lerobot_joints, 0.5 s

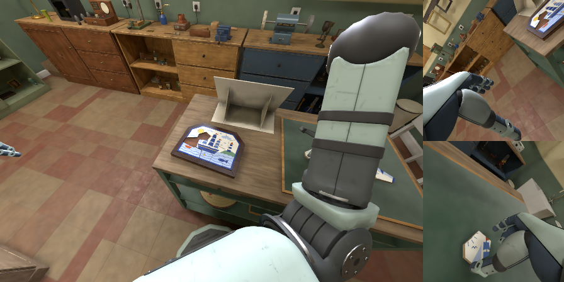R joints 142 18 -57 125 -4 14 33, 269 -575 51, 0 0 -100, 15 -99 0, 46, tips 13 -1 104, 13 79 105, 5 36 62, -8 34 55. L joints 169 71 47 100 80 -29 -88, 423 377 275, 1 0 -100, -87 50 -1, 81, tips 13 10 103, 18 -89 104, 3 -90 105, -11 -90 102. Torso joints 679. Base. Head -21 53. Camera 121 -27 565, 56 -22 -80, -37 -93 0
{"right_j1.pos": 142.0, "right_j2.pos": 17.7, "right_j3.pos": -56.5, "right_j4.pos": 125.3, "right_j5.pos": -4.0, "right_j6.pos": 13.8, "right_j7.pos": 32.8, "right_grip.pos": 57, "right_thumb_x.pos": 12.8, "right_thumb_y.pos": -0.8, "right_thumb_z.pos": 104.4, "right_index_x.pos": 12.6, "right_index_y.pos": 79.1, "right_index_z.pos": 105.3, "right_middle_x.pos": 5.3, "right_middle_y.pos": 36.3, "right_middle_z.pos": 61.9, "right_ring_x.pos": -8.1, "right_ring_y.pos": 34.1, "right_ring_z.pos": 55.1, "left_j1.pos": 168.8, "left_j2.pos": 71.1, "left_j3.pos": 46.8, "left_j4.pos": 99.5, "left_j5.pos": 80.2, "left_j6.pos": -29.0, "left_j7.pos": -88.4, "left_grip.pos": 100, "left_thumb_x.pos": 12.6, "left_thumb_y.pos": 10.3, "left_thumb_z.pos": 103.3, "left_index_x.pos": 17.7, "left_index_y.pos": -89.0, "left_index_z.pos": 104.3, "left_middle_x.pos": 3.4, "left_middle_y.pos": -89.5, "left_middle_z.pos": 105.3, "left_ring_x.pos": -10.6, "left_ring_y.pos": -90.1, "left_ring_z.pos": 102.1, "t1.pos": 679.0, "forward.pos": 0.0, "left.pos": 0.0, "turn_left.pos": 0.0, "pan.pos": -21.5, "tilt.pos": 52.7}

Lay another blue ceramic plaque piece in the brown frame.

{"right_j1.pos": 138.0, "right_j2.pos": 20.2, "right_j3.pos": -53.5, "right_j4.pos": 124.7, "right_j5.pos": -2.8, "right_j6.pos": 18.0, "right_j7.pos": 34.6, "right_grip.pos": 54, "right_thumb_x.pos": 12.8, "right_thumb_y.pos": 2.1, "right_thumb_z.pos": 104.9, "right_index_x.pos": 12.5, "right_index_y.pos": 77.0, "right_index_z.pos": 105.8, "right_middle_x.pos": 5.3, "right_middle_y.pos": 36.4, "right_middle_z.pos": 61.3, "right_ring_x.pos": -8.1, "right_ring_y.pos": 34.0, "right_ring_z.pos": 54.6, "left_j1.pos": 168.8, "left_j2.pos": 71.2, "left_j3.pos": 46.8, "left_j4.pos": 99.6, "left_j5.pos": 80.2, "left_j6.pos": -29.0, "left_j7.pos": -88.4, "left_grip.pos": 100, "left_thumb_x.pos": 12.6, "left_thumb_y.pos": 10.3, "left_thumb_z.pos": 103.3, "left_index_x.pos": 17.7, "left_index_y.pos": -89.0, "left_index_z.pos": 104.3, "left_middle_x.pos": 3.4, "left_middle_y.pos": -89.5, "left_middle_z.pos": 105.3, "left_ring_x.pos": -10.6, "left_ring_y.pos": -90.1, "left_ring_z.pos": 102.1, "t1.pos": 679.1, "forward.pos": -0.1, "left.pos": -0.1, "turn_left.pos": 0.0, "pan.pos": -21.5, "tilt.pos": 52.7}
